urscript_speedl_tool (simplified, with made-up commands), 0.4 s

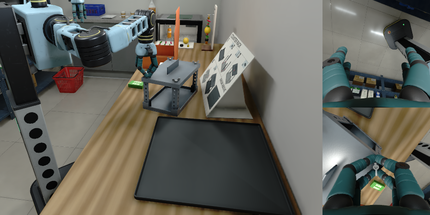R -61 373 968, 0 100 0, -96 0 -26, 0, tips 19 -7 130, 19 4 130, -19 8 131, -19 -7 131. L -468 231 1469, 0 100 0, 14 0 -99, 112, tips 19 66 131, 19 -66 131, -19 -66 131, -19 66 131. Base. Camera 1404, 0 49 87, 100 0 0

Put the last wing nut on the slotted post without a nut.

right: speedl(in_tool([-0.006, 0.004, 0.000, 0.00, 0.00, 2.06]), a=5)
right: rq_move(255)
right: set_thumb([0.000, 0.000, 0.000])
right: set_index([0.000, 0.000, 0.000])
right: set_middle([0.000, 0.000, 0.000])
right: set_ring([0.000, 0.000, 0.000])
left: speedl(in_tool([0.000, 0.000, 0.000, 0.00, 0.00, 0.00]), a=5)
left: rq_move(0)
left: set_thumb([0.000, 0.000, 0.000])
left: set_index([0.000, 0.000, 0.000])
left: set_middle([0.000, 0.000, 0.000])
left: set_ring([0.000, 0.000, 0.000])
set_base([0.000, 0.000, 0.000])
